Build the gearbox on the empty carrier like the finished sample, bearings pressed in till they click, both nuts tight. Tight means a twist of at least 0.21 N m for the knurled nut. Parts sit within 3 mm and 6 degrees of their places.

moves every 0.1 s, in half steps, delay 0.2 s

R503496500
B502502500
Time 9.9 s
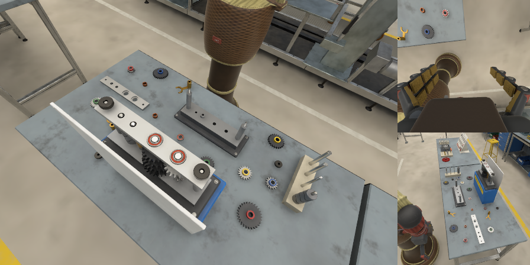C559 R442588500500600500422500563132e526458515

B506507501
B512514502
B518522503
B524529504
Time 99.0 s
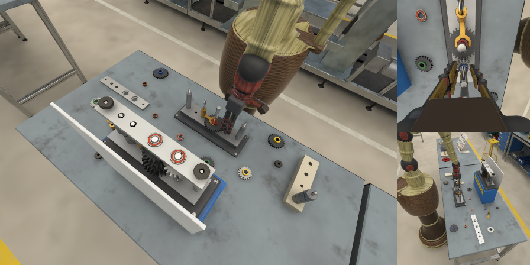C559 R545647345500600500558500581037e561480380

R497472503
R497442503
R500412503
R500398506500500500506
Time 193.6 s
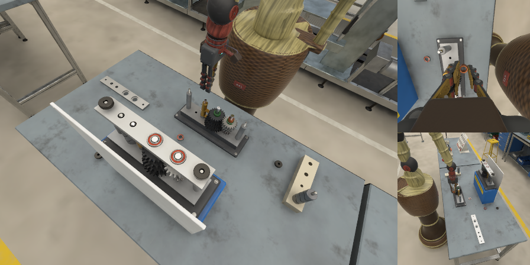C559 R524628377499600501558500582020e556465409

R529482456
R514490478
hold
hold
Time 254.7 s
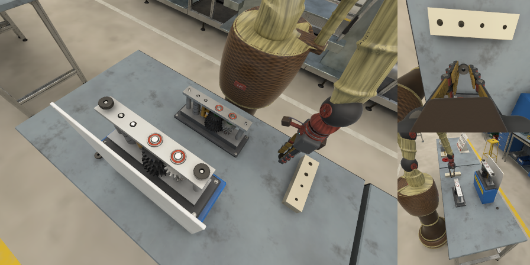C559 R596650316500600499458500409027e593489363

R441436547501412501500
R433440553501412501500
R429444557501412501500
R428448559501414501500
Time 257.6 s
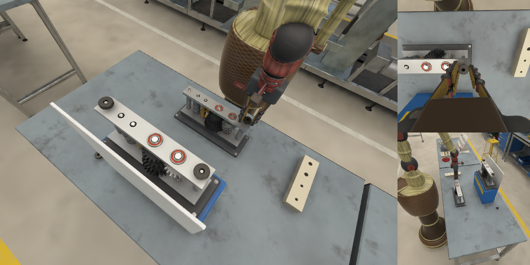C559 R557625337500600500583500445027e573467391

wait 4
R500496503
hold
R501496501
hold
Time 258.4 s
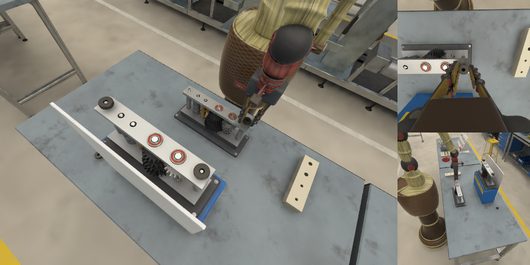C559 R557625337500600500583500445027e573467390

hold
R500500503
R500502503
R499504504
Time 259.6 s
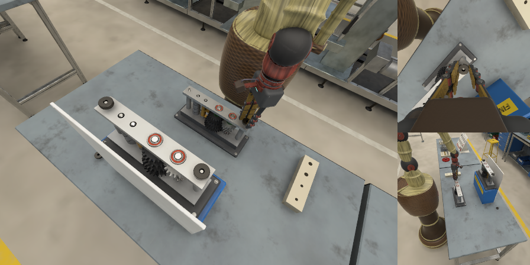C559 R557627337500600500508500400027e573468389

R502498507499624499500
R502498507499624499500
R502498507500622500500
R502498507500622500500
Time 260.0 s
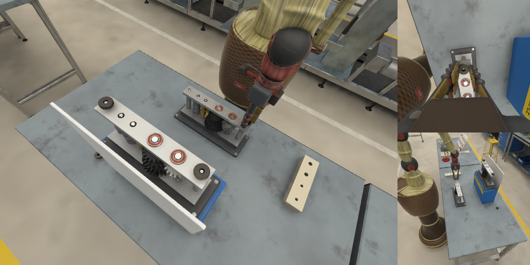C559 R556627337500600500427500432027e572468390

R503498508500624500500
R505498507500624500500
R505498507501624499500
R505498507501624499500
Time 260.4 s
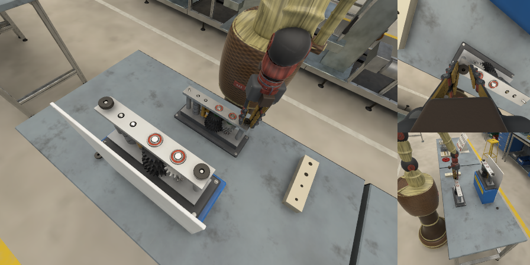C559 R556627337499600500401500514027e573468390

R505498507499622499500
R506498505499622499500
R506498505500624497500
R504498504500624497500
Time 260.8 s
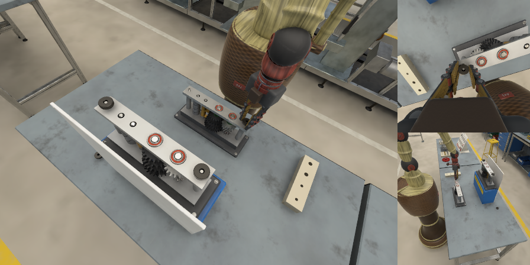C559 R556627337499600499449500586027e573468390

R504498504500624497500
R504498504499622499500
R506498503499622499500
R504498501499624499500
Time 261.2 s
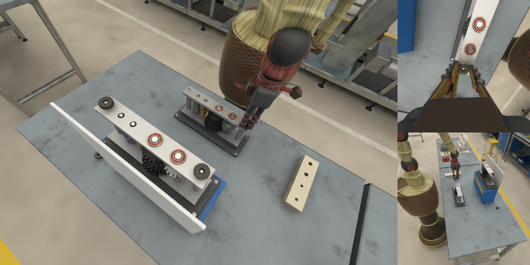C559 R556627337499600500536500593027e573468389

R503498503499624499514
R503498503499624499509
R503498503499614499500
R503498503500574500500
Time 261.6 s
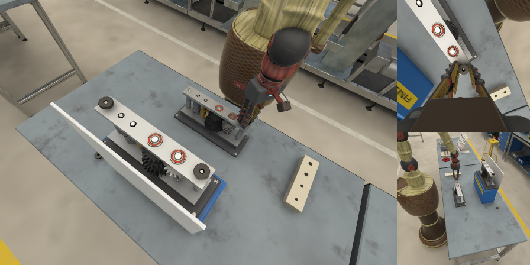C559 R556627337500600500595500531027e572468389

hold
hold
hold
R497496503
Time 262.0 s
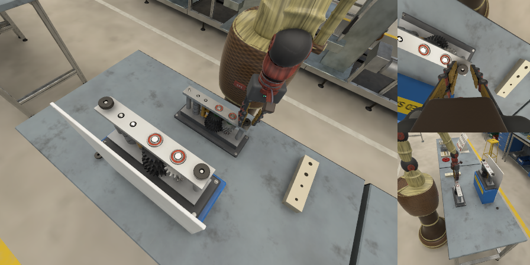C559 R557627337500600501599500488036e573468389

hold
hold
hold
R500496503500450500500
R500496503500400500500
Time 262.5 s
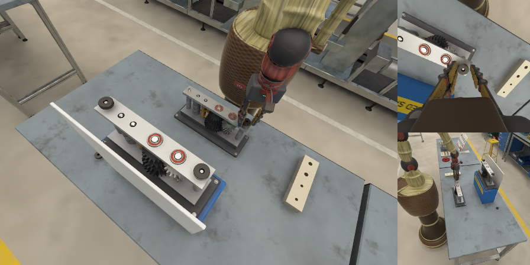C559 R557627337500600500599500488036e572468389

R500496503499380499500
R499498504499378499500
R499498504500378500500
R500498503500378500500
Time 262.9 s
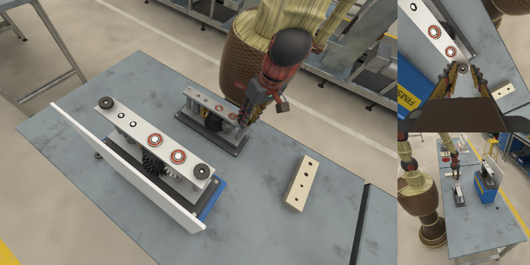C559 R557627337500600500590500544036e572468389

R499496501500378500500
R499496501500378500500
R499496504500378500500
R499496504500378500500
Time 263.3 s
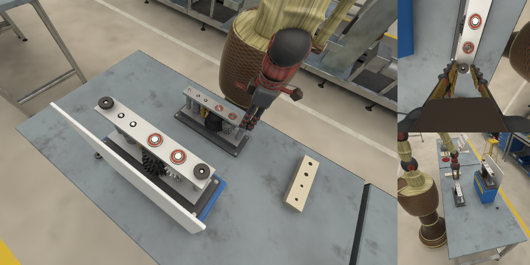C559 R557627337500600500522500598036e572468389

R499496504500378500500
R500498503500378500500
R500498503500378500500
R500498503500378500500
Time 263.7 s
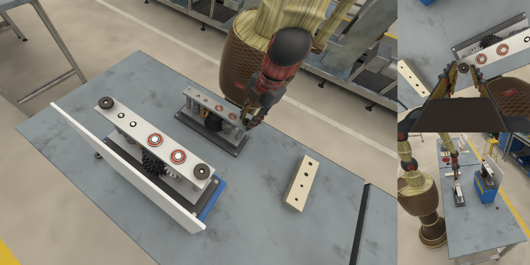C559 R557627337500600500438500578036e572468389

R500496503500378500500
R500496503500378500500
R500496503500378500500
R499498504500378500500
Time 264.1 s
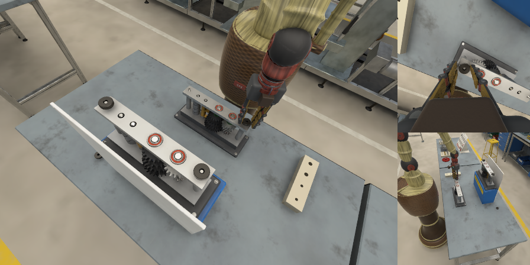C559 R557627337500600500400500500036e572468389

R499498504500376500500
R500498503500376500500
R500496503500378500500
R500496503500378500500
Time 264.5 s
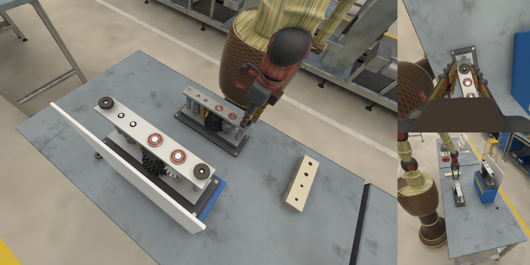C559 R557627337500600500438500421036e572468389

R500496503500378500500
R500498503500378500464
R497498503500378500500
R497496503500386500500
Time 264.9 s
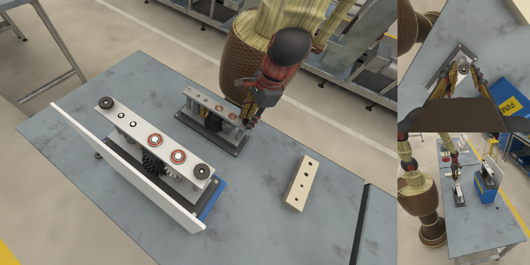C559 R557627337500600500523500403036e572468389

R500496503499428499500
R502496504499482499500
R501498501500546500500
R501498501500596500500
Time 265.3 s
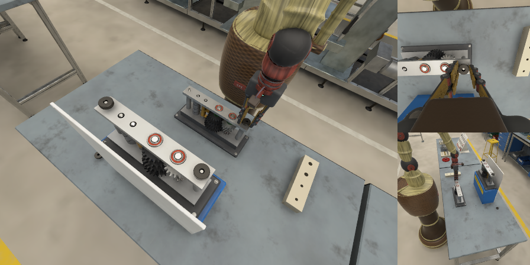C559 R557627337500600500583500445027e572468389

R500498503500618500500
R500496503500624500500
R502496504500624500500
R502496504500624500500
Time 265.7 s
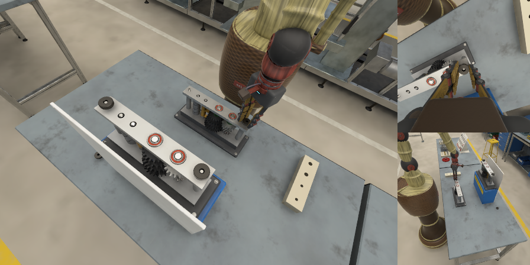C559 R557627337500600500542500409027e572468389

R502496504500622500500
R500496506500622500500
R500496506500622500500
R500496506500622500500
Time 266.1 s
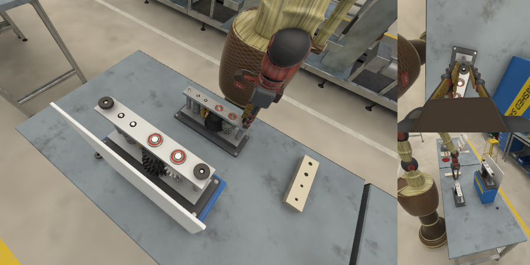C559 R557627337500600500455500411027e572468389

R502496507500622500500
R502496507500624500500
R502496507500624500500
R502496507500622500500
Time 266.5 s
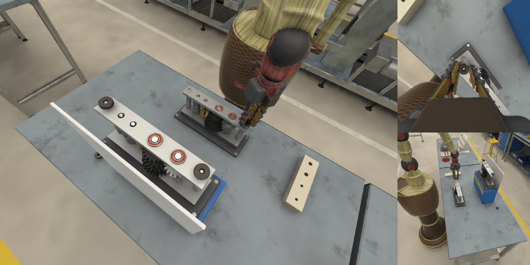C559 R556627337500600500402500480027e572468389

R505496507500622500500
R505496507500622500500
R505496507500622500500
R505496507500622500500
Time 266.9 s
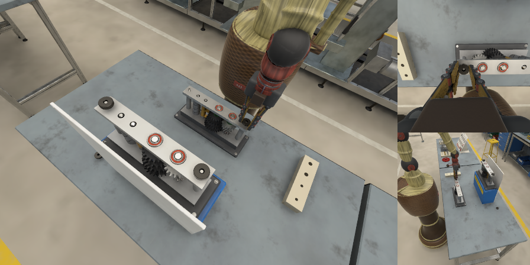C559 R556627337500600500423500564027e572468389

R506496505500622500500
R506496505500622497500
R504496504500622497500
R504496504499622499500
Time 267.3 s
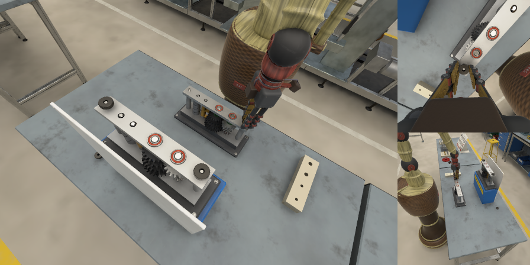C559 R556627337499600500502500600027e573468389

R504496504499622499500
R504496504499624499514
R504496504499624499509
R503496503499614499500
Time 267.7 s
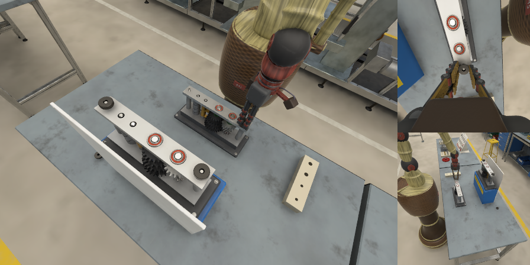C559 R556627337499600500580500561027e572468389

R503494503499572499500
hold
R497496503500504500500
R497498503
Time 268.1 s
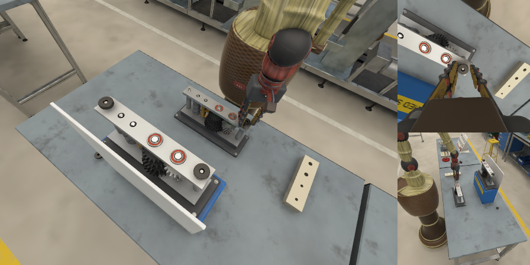C559 R557627337500600500599500489037e573468389

hold
hold
hold
R500498503500450500500
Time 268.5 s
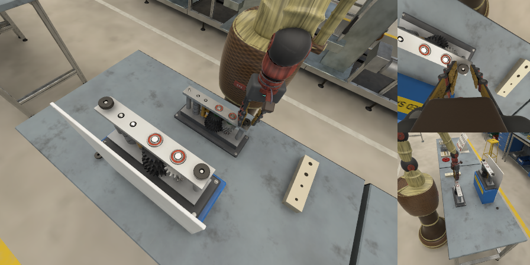C559 R557627337500600500599500487036e572468389

R500498503500400500500
R500496503500378500500
R500496503500378500500
R499496504500378500500
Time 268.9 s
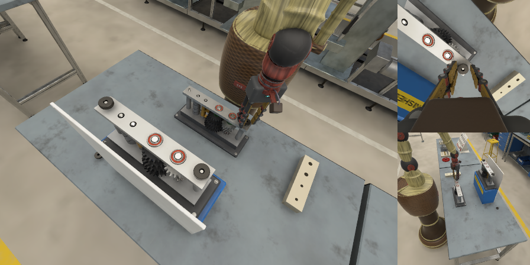C559 R557627337500600500597500522036e572468389

R499498504500378500500
R497496503500378500500
R500496503501378499500
R500496503501378499500
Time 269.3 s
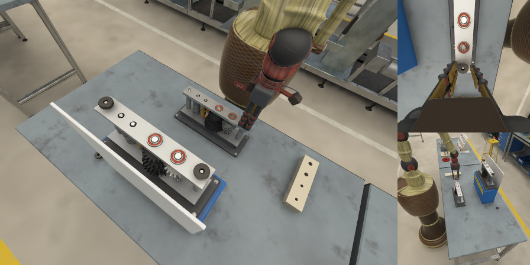C559 R557627337499600500543500590036e572468389

R500498503500378500500
R499498504500378500500
R499498504500378500500
R500496503500378500500
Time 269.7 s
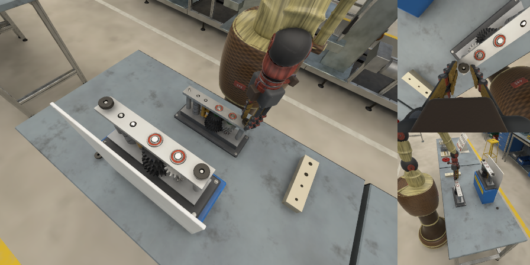C559 R557627337500600500456500590036e572468389

R500496503500378500500
R500496503500378500500
R499498501500378500500
R499498501500376500500
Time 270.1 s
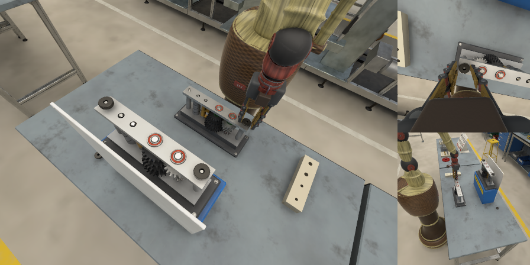C559 R557627337500600500402500522036e572468389

R499496504500376500500
R499496504500378500500
R500496503500378500500
R500498503500378500500
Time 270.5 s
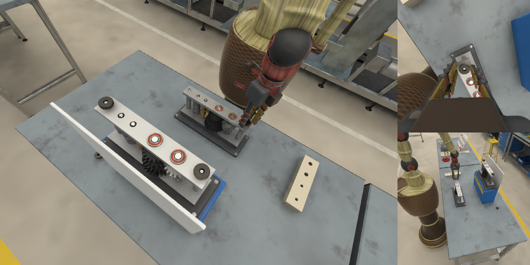C559 R557627337500600500422500437036e572468389

R500498503500378500464
R500498503500378500500
R500496503500386500500
R500496503500428500500
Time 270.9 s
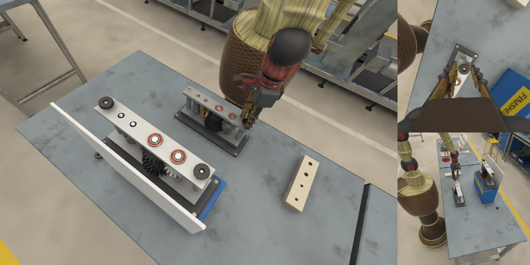C559 R557627337500600500501500400036e572468389

R499496504500482500500
R499496504499546499500
R499496504499596499500
R499496504500618500500
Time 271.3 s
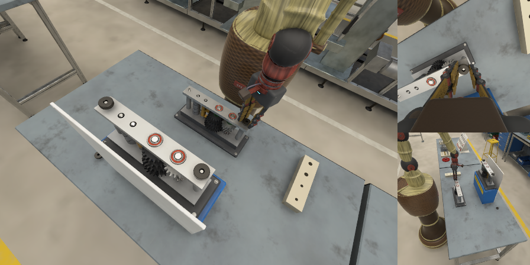C559 R557627337500600500551500414028e572468389

R499496504500624500500
R500496506500624500500
R500496506500624500500
R499496507500624500500
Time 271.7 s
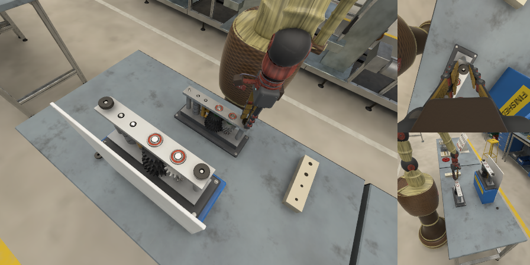C559 R557627337500600500476500403027e572468389

R500496508500624500500
R502496507501624499500
R503496508501624499500
R503496508501624499500
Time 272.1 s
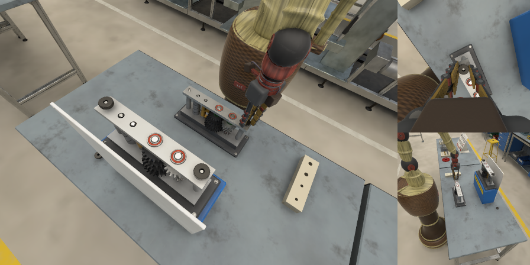C559 R556627337500600499409499458027e572468389

R505496507501624499500
R505496507500624500500
R505496507499624499500
R506496505500624497500
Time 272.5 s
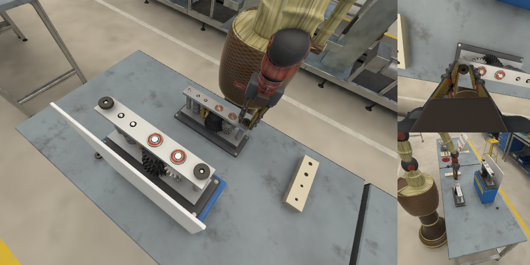C559 R556627337499600500411500545027e572468389

R504496504500624497500
R504496504500624497500
R504496504499624499500
R504496504499624499500
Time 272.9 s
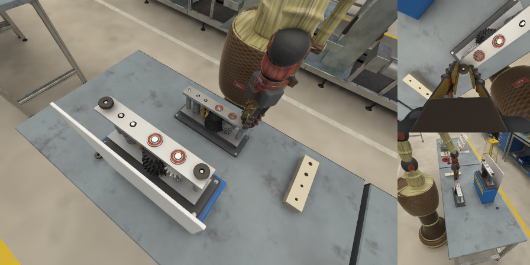C559 R556627337499600500480500598027e572468389

R503494503499624499500
R503494503499624499500
R503494503499624499515
R503494503499624499509
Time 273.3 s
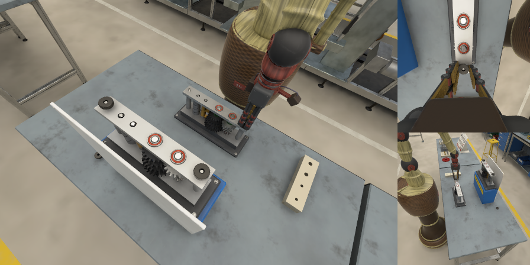C559 R556627337499600500564500577027e572468389

R503494503499614499500
R503494503499574499500
hold
R500496503500506500500
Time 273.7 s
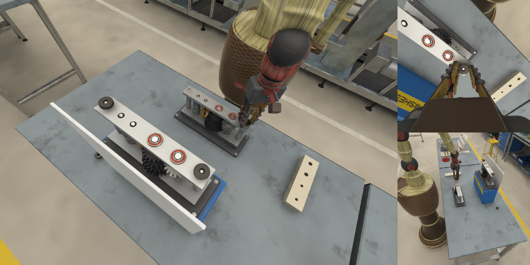C559 R557627337500600500600500500027e572468389

hold
hold
R497498503
hold
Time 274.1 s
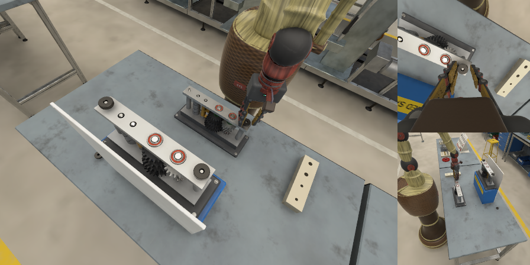C559 R557627337500600500599500487036e572468389

hold
hold
R500496503500450500500
R500496503500400500500
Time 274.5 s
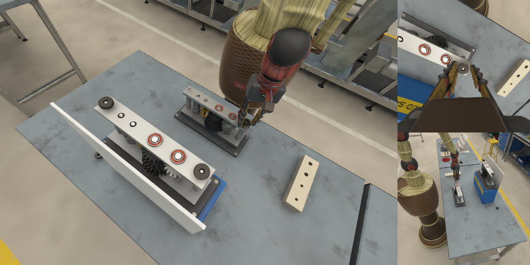C559 R557627337500600500599500487036e572468389

R500498503500378500500
R500498503500378500500
R499496504500378500500
R499496504500378500500
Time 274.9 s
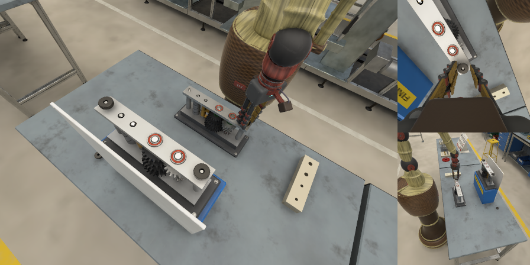C559 R557627337500600500585500553036e572468389

R499496504500378500500
R500498503500378500500
R499498501500378500500
R499496501500378500500
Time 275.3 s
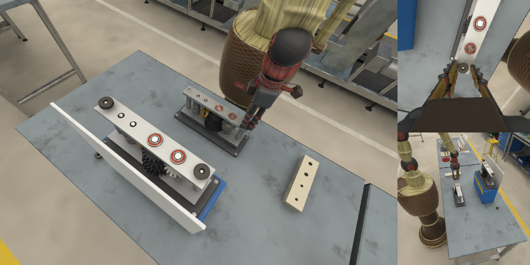C559 R557627337499600500511500599036e572468389

R499496501501378499500
R499496504501378499500
R499498504500378500500
R500498503500376500500
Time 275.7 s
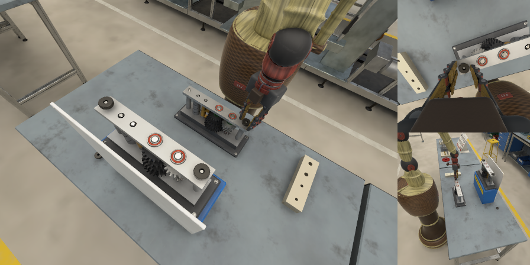C559 R557627337500600500429500571036e572468389

R500496503500376500500
R500496503500378500500
R500496503500378500500
R500498503500378500500
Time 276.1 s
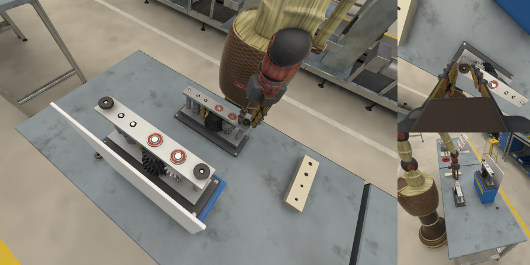C559 R557627337500600500401500488036e572468388

R500498503500378500500
R499498504500378500500
R499496504500378500500
R500496503500378500464
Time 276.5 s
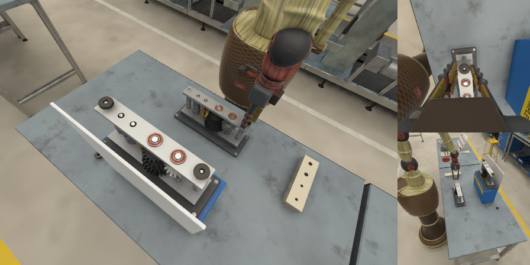C559 R557627337500600500447500415036e572468388

R500496503500378500500
R500496503500386500500
R500498503499428499500
R499498501499480499500
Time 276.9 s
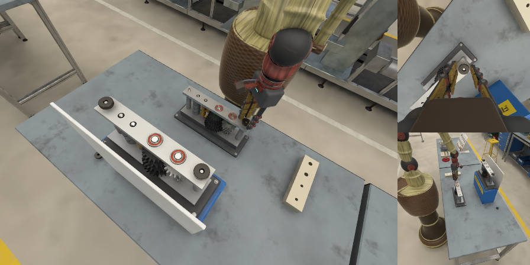C559 R557627337500600500533500406034e572467388

R499498501500546500500
R499498501500596500500
R500498503500618500500
R499498504500622500500
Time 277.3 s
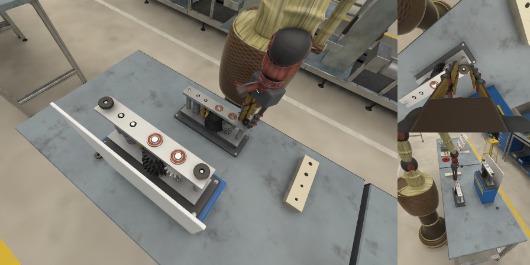C559 R557627337500600500531500405028e572468388

R499498504500622500500
R500496506500624500500
R499496507500624500500
R499496507500622500500
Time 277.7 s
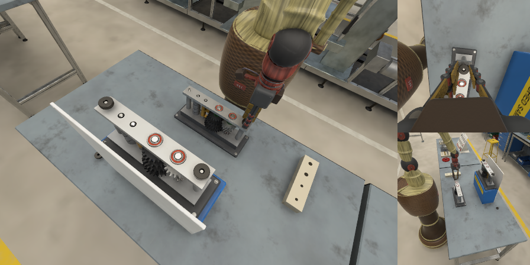C559 R557627337500600500445500416028e572468388

R500496508500622500500
R502496507500622500500
R503496508500622500500
R505496507500622500500
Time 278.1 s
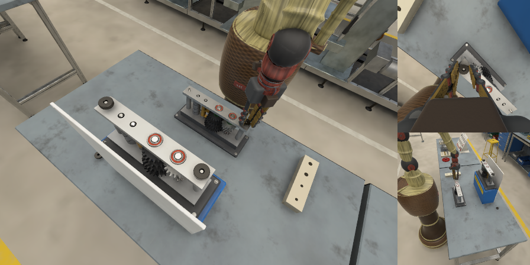C559 R556627337500600500400500491028e572467389

R503496506500622500500
R503496506500622497500
R503496506499622499500
R503496506499622499500
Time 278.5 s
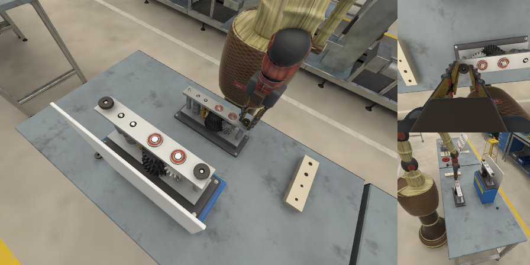C559 R556627337499600500431500572027e572467389

R503496506499624499500
R503496506500624497500
R503496506499622499500
R504496504499622499500
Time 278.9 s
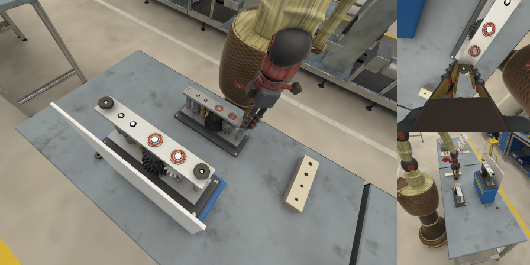C559 R556627337499600500514500599027e572468389

R504496504499622499500
R504496504499622499514
R504496504499622499509
R504496504499614499500
